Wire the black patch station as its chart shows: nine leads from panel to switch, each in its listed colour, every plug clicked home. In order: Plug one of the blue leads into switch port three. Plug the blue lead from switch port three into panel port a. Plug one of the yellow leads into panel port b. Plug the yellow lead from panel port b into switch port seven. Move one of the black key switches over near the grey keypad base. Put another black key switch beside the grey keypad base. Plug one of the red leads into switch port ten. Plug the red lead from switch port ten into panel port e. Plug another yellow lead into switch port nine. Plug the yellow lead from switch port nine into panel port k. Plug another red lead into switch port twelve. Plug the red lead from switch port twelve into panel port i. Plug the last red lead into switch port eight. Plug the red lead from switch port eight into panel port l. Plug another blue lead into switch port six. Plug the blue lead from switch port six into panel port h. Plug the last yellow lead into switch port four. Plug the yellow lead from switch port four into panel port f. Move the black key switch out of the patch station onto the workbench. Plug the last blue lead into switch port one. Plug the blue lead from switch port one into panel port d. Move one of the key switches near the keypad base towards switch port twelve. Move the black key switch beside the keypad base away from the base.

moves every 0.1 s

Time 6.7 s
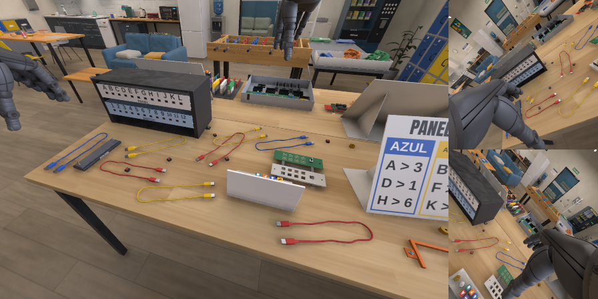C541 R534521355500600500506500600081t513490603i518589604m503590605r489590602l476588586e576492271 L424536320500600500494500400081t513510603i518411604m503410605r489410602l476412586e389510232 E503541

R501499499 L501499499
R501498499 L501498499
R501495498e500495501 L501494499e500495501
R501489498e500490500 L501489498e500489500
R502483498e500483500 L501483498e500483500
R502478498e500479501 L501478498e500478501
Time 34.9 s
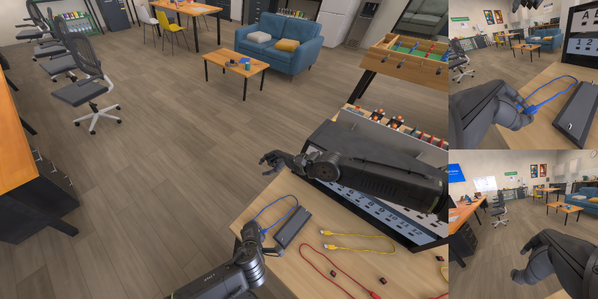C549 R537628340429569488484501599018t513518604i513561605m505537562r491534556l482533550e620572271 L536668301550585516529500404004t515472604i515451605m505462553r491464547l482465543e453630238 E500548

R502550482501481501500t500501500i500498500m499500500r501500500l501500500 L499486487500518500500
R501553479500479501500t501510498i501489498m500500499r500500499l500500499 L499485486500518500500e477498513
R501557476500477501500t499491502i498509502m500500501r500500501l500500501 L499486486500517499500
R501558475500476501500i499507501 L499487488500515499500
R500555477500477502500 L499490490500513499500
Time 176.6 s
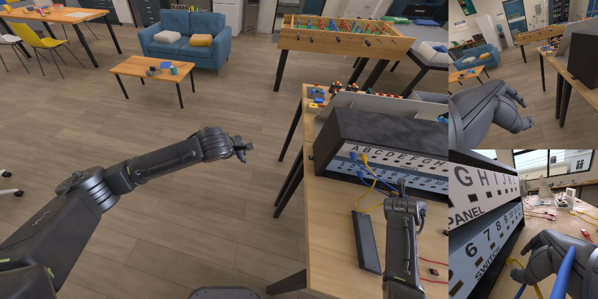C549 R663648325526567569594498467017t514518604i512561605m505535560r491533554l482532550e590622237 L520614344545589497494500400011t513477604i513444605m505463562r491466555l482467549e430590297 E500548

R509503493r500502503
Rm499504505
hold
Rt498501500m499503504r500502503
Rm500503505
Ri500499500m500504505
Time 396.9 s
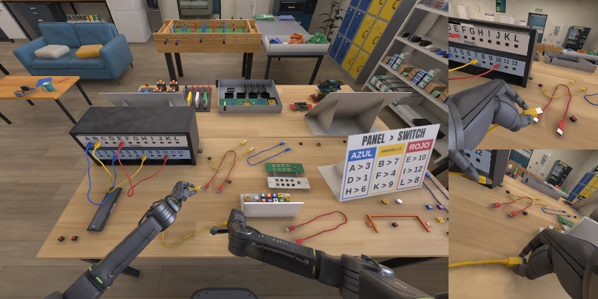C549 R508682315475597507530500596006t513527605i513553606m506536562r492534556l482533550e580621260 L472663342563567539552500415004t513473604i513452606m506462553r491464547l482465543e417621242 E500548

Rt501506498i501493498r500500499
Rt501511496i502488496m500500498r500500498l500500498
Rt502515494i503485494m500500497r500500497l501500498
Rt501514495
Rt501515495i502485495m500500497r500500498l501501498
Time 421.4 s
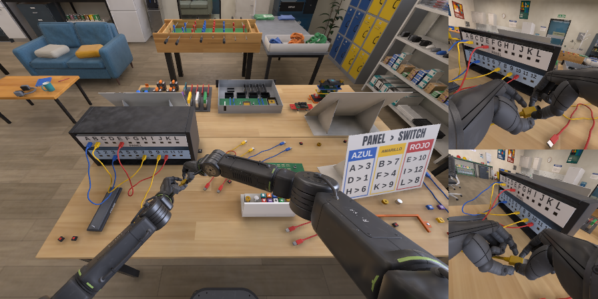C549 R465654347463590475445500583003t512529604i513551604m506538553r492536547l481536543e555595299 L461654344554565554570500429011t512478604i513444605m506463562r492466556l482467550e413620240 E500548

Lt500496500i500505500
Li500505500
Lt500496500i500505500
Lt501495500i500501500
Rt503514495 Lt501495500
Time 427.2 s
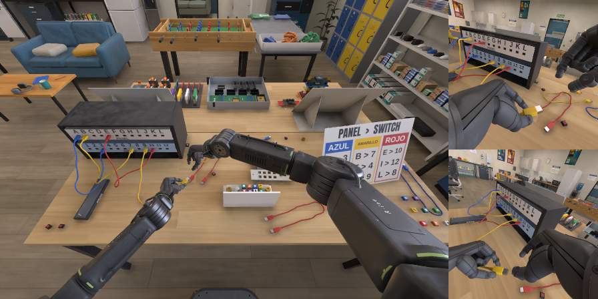C549 R472636352463590475445500583011t513522605i513556606m506536562r492534555l482532550e565587303 L461655344555564554570500429004t512473604i513450606m506463556r491465550l482466545e414620240 E500548

hold
hold
hold
L494496505499496501500
L487492511499491502500
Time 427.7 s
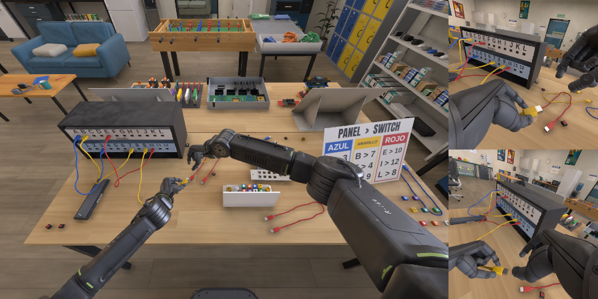C549 R472635352463590475445500583011t513522605i513556606m506536562r492534555l482532550e565587303 L460654344554565554571500430004t512473604i513450606m506463556r491465550l482466545e413620240 E500548

L479487518498486503500
L474484523497482503500
L468480529496478503500
L464477534495474503500t502493499i501507498e518501537
L459475538494472503500t502492498i501509497m500500499r500499499l500500499
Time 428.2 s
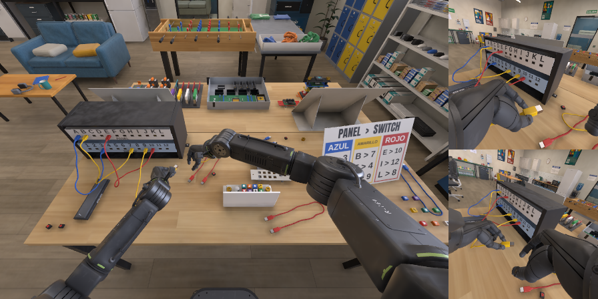C549 R472635352463590475445500583011t513522605i513556606m506536562r492534555l482532550e565587303 L447648356535570563588500452004t512473604i513450606m506463556r491465550l482466545e419621249 E500548

L458473540493470503500t502491498i501510497m500500498r500499498
L458474541493471503500t502489497i502511496l500500498e531493553
L460476540493472502500t502488497i502512496m500500498r500499498e540492553
L466482538494476501500t502487496m500499498l500499499e541488550
L473489535495480501500l500499499
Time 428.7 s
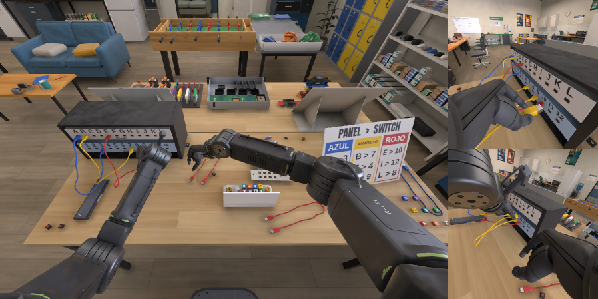C549 R472635351463590475445500583011t513522605i513556606m506536562r492534555l482532550e565587303 L428638373506577564600500492003t513473604i513451606m506463554r491464548l482466543e432618270 E500548

L483498532497487501500t502488496
L490504528498492501500e510478534
L496508522e505481526
L498507516
L500505508
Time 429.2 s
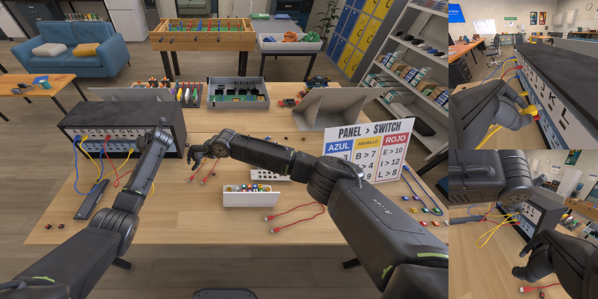C549 R472635351463590475445500583011t513522605i513556606m506536562r492534555l482532550e565587303 L423640385497579561600500504003t513472604i513451606m506462553r491464547l482465543e438610284 E500548

hold
L501499500t501492498i502509497
Lt500495499i501506498m500500501l500500501
Lm500501502r500501501l501501501
Lr500501502l501501502
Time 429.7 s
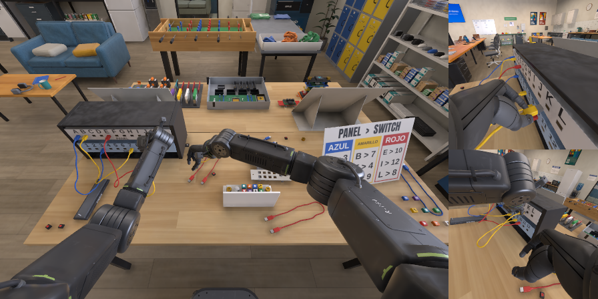C549 R472635351463590475445500583011t513522605i513556606m506536562r492534555l482532550e565587303 L423640387497579561600500504004t513473605i513451606m506462554r491464548l482465543e438609285 E500548

Lt501494498m500501502
hold
hold
L500499502496503500500
L500498505492506500500
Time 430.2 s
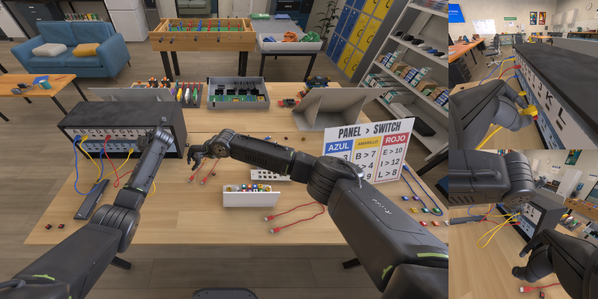C549 R472635351463590475445500583011t513522605i513556606m506536562r492534555l482532550e565587303 L423640387497580561600500504004t513473604i513451606m506463556r492465549l482466545e438609285 E500548

L500498507493506500500
L500498507496503500500
L500499505
L501498503
L501498502
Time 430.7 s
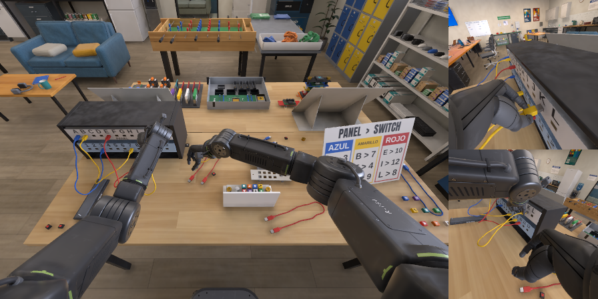C549 R472635351463590475445500583011t513522605i513556606m506536562r492534555l482532550e565587303 L423640390500583555600500499004t513473604i513451606m506463556r492465549l482466545e438606289 E500548

L501498502
L501499502
L501499502
Lt502493499i501507498
Lt502492498i501508497
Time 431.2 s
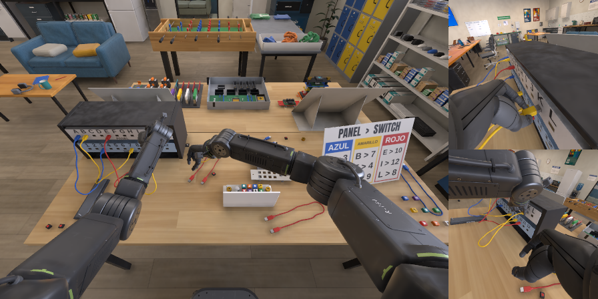C549 R472635352463590475445500583011t513522605i513556606m506536562r492534555l482532550e565587303 L423640391500583555600500499004t512473604i513451606m506463556r492465549l482466545e439605291 E500548

Lt502490498i501510497m500499499r500499499l500499499
Lt503489497i502511496m500499498r500499498
Lt503488497i502512496
Lt503488496i502513495m500500498l500500499
L501499501t503482493i503519492m500500499
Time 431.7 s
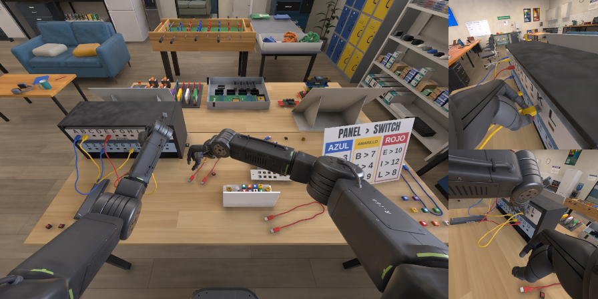C549 R472635352463590475445500583011t513522605i513556606m506536562r492534555l482532550e565587303 L423640391500583555600500499003t512472604i513451605m506462553r492464548l482465543e439604291 E500548

Lt504476490i505524488
L501499502i503525487
L502499503r500500499
L503499503t506477490
L503499503
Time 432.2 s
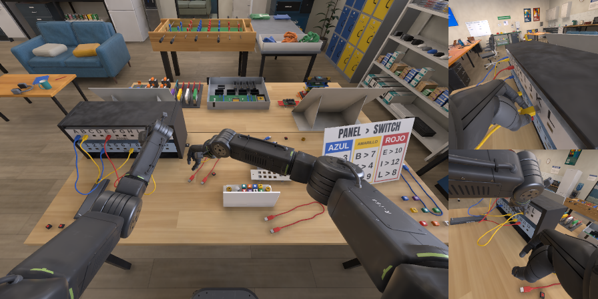C549 R472635352463590475445500583011t513522605i513556606m506536562r492534555l482532550e565587304 L423640392500584555600501499002t510471604i514451605m506462553r492464547l482465543e440604292 E500548

hold
L502499504
hold
hold
hold
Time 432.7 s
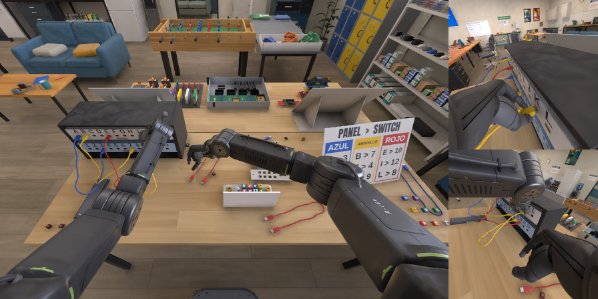C549 R472635352463590475445500583011t513522605i513556606m506536562r492534555l482532550e565587304 L423640393500584555600501499002t510471604i513451605m506462553r492464547l482465543e440603293 E500548

hold
Lt508477490i505524488
Lt508479492i504522490m500500499
Lt507486495i503516494
L502499500t507489497i502512496
Lt506492498i501510497
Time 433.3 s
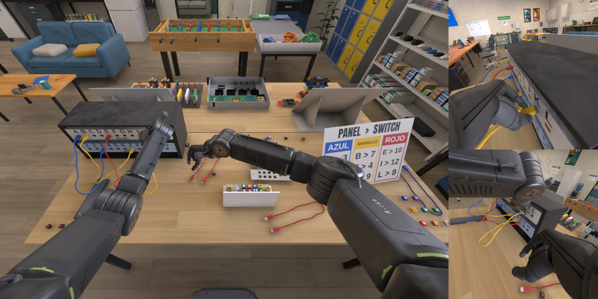C549 R472635352463590475445500583011t513522605i513556606m506536562r492534555l482532550e565587304 L423640393500583555600501499003t512472604i513450606m506462552r492464547l482465543e440603293 E500548

L501500500t505494499i501508498m500500501
Lt503495499i501506498r500500501
L501500499t502496499i501505498m500500503r500501502l501500501
Lt501497499m500501503r500501503l501501502
L501499498t500497499i500504499m500501504r500501503l501501503
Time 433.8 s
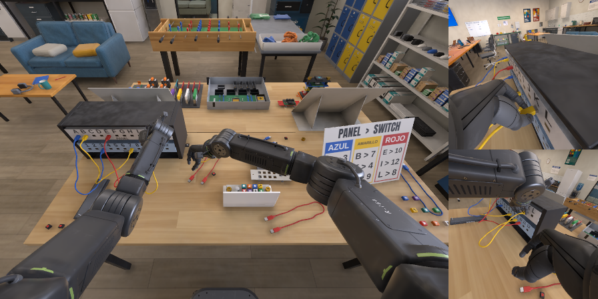C549 R472635352463590475445500583011t513522605i513556606m506536562r492534555l482532550e565587303 L423640393500583555600501499004t513473605i513450605m506463555r492465549l482466544e440603292 E500548

Lt500498499
Lm499500503r500500502l500500502
L500499498r500500502
Lt500498500i500503499l500501502
Lm500500501
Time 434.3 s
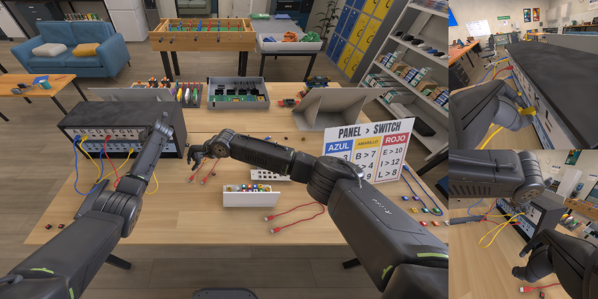C549 R472635351463590475445500583011t513522605i513556606m506536562r492534555l482532550e565587303 L423640392500583555600500499004t513474604i513450606m505463559r492465552l482466547e440604291 E500548

Lm500500501r500501501
L501499498
L501499497501501500500m500500501
L501499496502501500500
L501499495504502500500
L501500493506502500500t499498499
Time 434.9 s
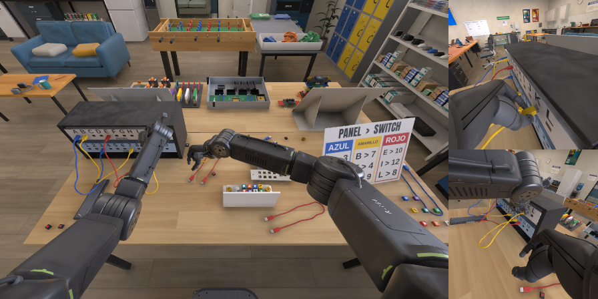C549 R472635351463590475445500583011t513522605i513556606m506536562r492534555l482532550e565587303 L423640392501582557600500497004t513474605i513450606m505464560r492466553l482467548e439605289 E500548

L501501491508503499500
L501501489509504499500
L501501488510505499500
L500502488511505499500
L501502489511504499500
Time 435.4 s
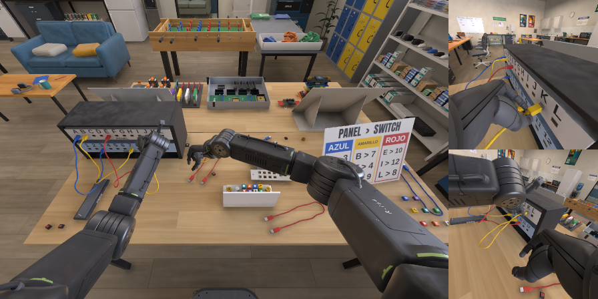C549 R472635351463590475445500583011t513522605i513556606m506536562r492534555l482532550e565587303 L424641388506574567600500492003t512472604i513450605m505463560r492466553l482467548e435612281 E500548

L501501492508503500500t500499500r500500501
Li500501500
hold
Lt500497501i500503501m500500502r500500502l500500502
Lt500496500i500504500
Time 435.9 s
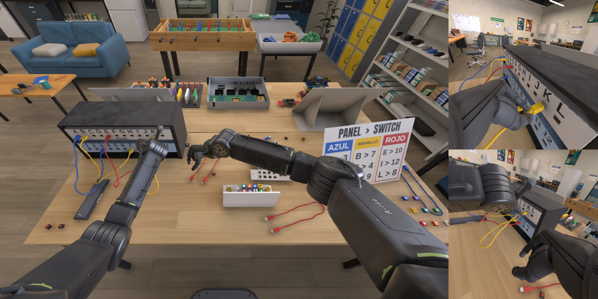C549 R472635351463590475445500583011t513522605i513556606m506536562r492534555l482532550e565587303 L424641387508569572599500489001t512471604i513452606m505464561r492466554l482467549e433615277 E500548

Lt500495500m500500502
L500500499503501499500t501497499i501505499
L500500498509504499500t501493498i502509497m500500499r500500499l500500499
L500501499512505498500t501488496i502514495m500500497r500500497l501500498
L500500502511505498500t501486495i502515494
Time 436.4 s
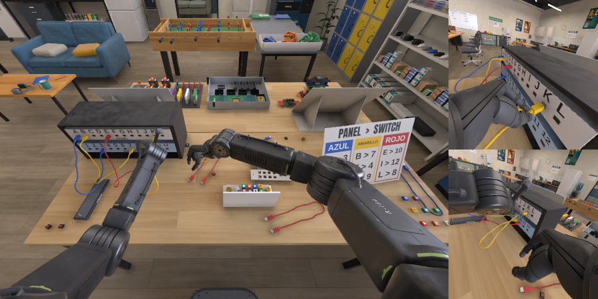C549 R472635351463590475445500583011t513522605i513556606m506536562r492534555l482532550e565587303 L424641387511563577599500486000t513469605i514455606m505463561r492466555l482467549e432616274 E500548

L501500505508503499500m500500497l501500498
L501499507m500500497r500500498l501500498
L503499510502501500500r500500498
L503499512m500500497r500500498l500500498
L503499513r500500498l500500498
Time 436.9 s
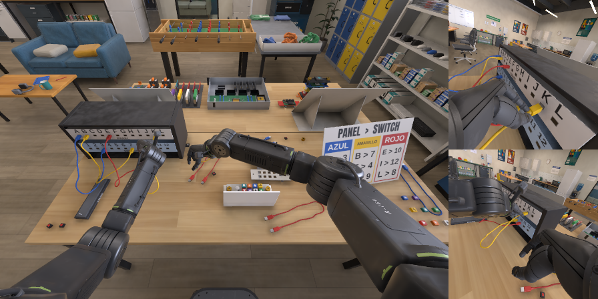C548 R472635352463590476445500583011t513522605i513556606m506536562r492534555l482532550e565587305 L424642389514558581599500483000t511470604i514455606m505463557r492466551l483467546e432616276 E500548

L504499515
L505499517m500500498r500500498l500499498
L506500518
L505501517
L506501516m500499499r499499499l500499499
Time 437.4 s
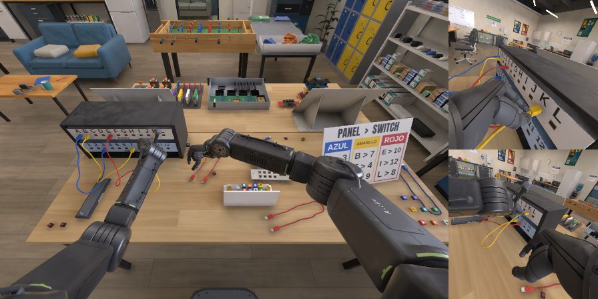C548 R472635353463590476445500583011t513522605i513556606m506536562r492534555l482532550e565587306 L424641392513558581599500484000t510470604i514456606m505463554r492467549l482466544e434615280 E500548

hold
hold
hold
R505504495t500499500i500501500 L505502510m500500499r500499499
R510506484499501501500t500496500i500504500 L504501505e496500498
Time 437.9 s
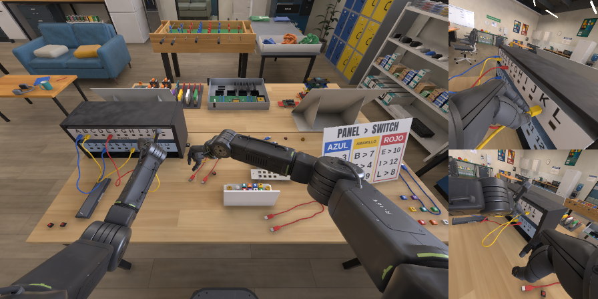C548 R473635351463590476445500584012t512522605i513556606m506536562r492534555l482532550e566587306 L424641392513558581599500484000t511470604i514455606m505462553r491465548l482465543e434615280 E500548

R515508471499502502500 L504501501e494501495
R519508461499503502500 L504501498l500499500
R523509448498503503500 L504501498t503492498i502508497m500500502r500500501l500500501
R526510438498503503500 L504500498t502501499i500498499m500501506r500501503l500501502
R529511433498503503500 L503497497t501508500i499491499m500500506r500501507l501502505
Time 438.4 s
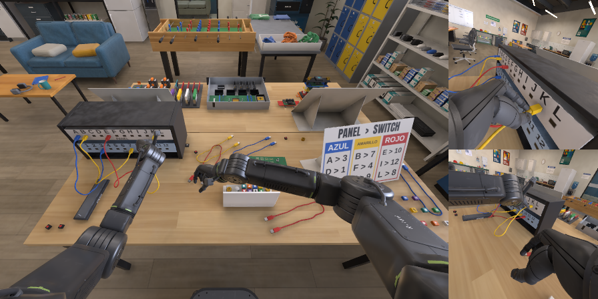C549 R481639329459588476449499586017t512518605i513560606m506536562r492534555l482532550e581594295 L423641389514557581599500483000t512469604i514452606m505463556r492466550l482466544e431616274 E500548

R533512433498504503500 L502495494t500509500i498490499m500501506l500501504
R539515436497505504500 L500491489i499491499m500499503
R546518441496506505500e550510449 L498488483i499496500m500500502r500500502l500500501
R553521450496506506500e552500447 L496484477m500500502l500500501
R559524459496507506500e552491445 L495481473i500501500l500500501
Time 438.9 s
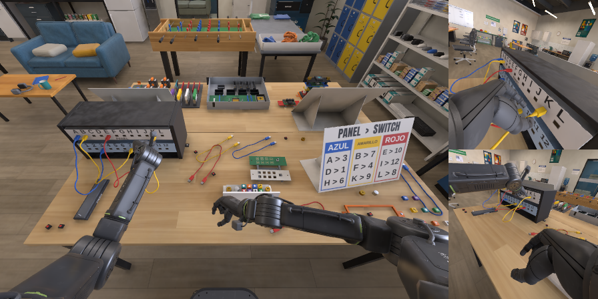C549 R500646304450584477457499590017t512518605i513560606m506536562r492534555l482532550e601601274 L422637383514557581598500483012t512478604i512443605m505463561r492466555l482467548e428618270 E500548

R564526467497508507500e549483444 L495477468l500500501
R566527472497509507500 L495476466
R568528476497509507500 L496482475
R568528479497509507500 Ll501500501
R568528488497509508500 L499497496
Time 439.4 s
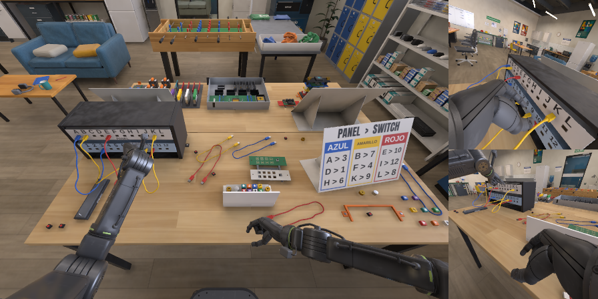C549 R528658294439577481470500595017t512518605i513560606m506536562r492534556l482532550e620592250 L421629373514557581598500483012t512478604i513443605m505463562r492466555l482467550e423620261 E500548

R567528500497509508500
R562525519498508507500
R555522534499507506500
R544517545499506505500
R535513548499505504500
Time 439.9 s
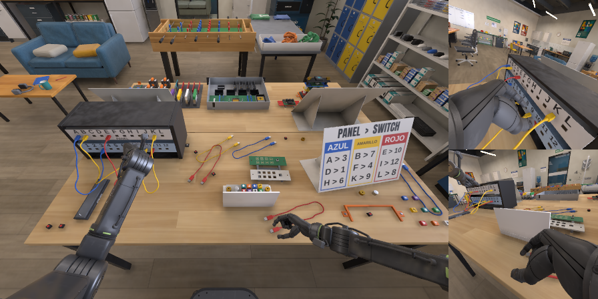C549 R553668305429569486480500598017t512518605i513560606m506536562r492534556l482532550e623586249 L421629373514557581598500483012t512478604i513443605m505463562r492466555l482467550e422620261 E500548

R527510545499504502500
R521508539500504501500
R516506531500503501500
R512504524500502501500
R507502514
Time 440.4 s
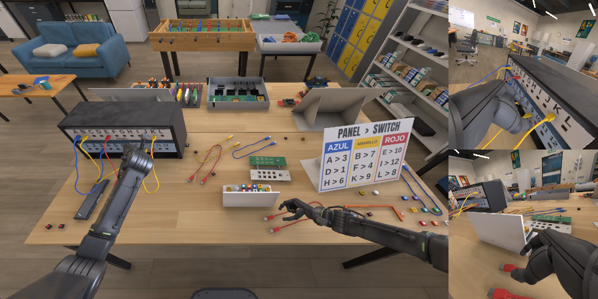C549 R561672320426567488485500599017t512518605i513560606m506536562r492534556l482532550e619588259 L421629373514557581598500483012t512478604i513443605m505463562r492466555l482467550e422620260 E500548

hold
hold
hold
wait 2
R499499500 L498500499
R498500500 L497500499
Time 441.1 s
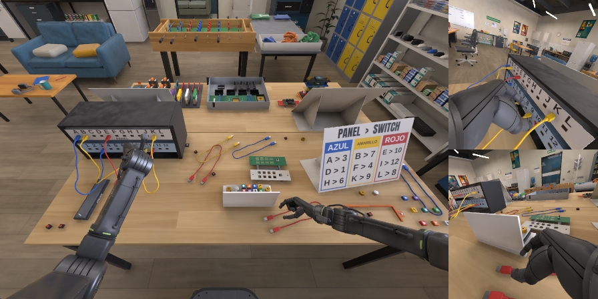C549 R562672322426567489485500599017t512518605i513560606m506536562r492534556l482532550e619588260 L420629373514557581598500483012t512478604i513443605m505463562r492466555l482467550e422620260 E500548

hold
hold
hold
hold
R491506497
R482512496500501500500
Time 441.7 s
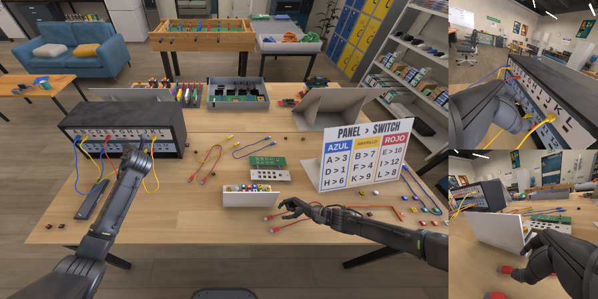C549 R560673321426567489485500599017t512518605i513560606m506536562r492534556l482532550e618589260 L420630373514557581598500483012t512478604i513443605m505463562r492466555l482467550e422620260 E500548

R476519495
R476521495
R483520496
R490517497
R495510498
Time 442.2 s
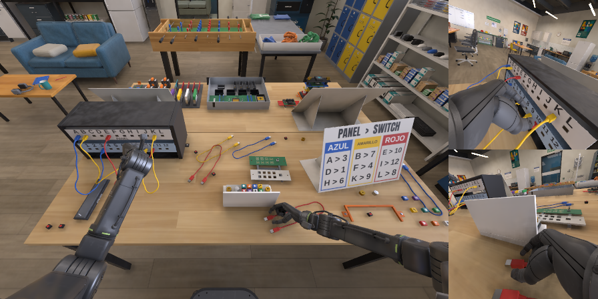C549 R552682320426567489486500599017t512518605i513560606m506536562r492534556l482532550e613597260 L420630373514557581598500483012t512478604i513443605m505463562r492466555l482467550e422620260 E500548

R498505498
hold
Rt500505500i499496500
Rt500508500i499494500
Ri500494500
